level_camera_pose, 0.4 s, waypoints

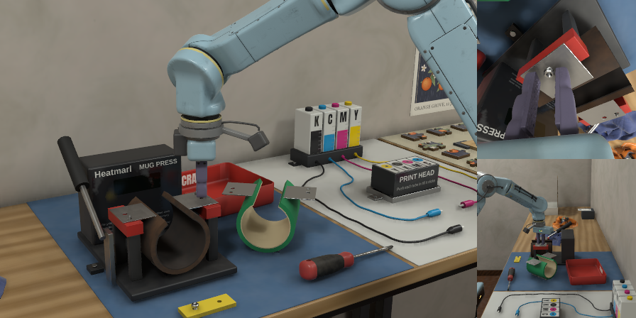R -58 365 974, -1 100 0, 6 0 -100, 18. Camera 497, 0 31 95, 100 0 0
R486591494499600500506500400018

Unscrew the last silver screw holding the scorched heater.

R484591494500600500426500433018
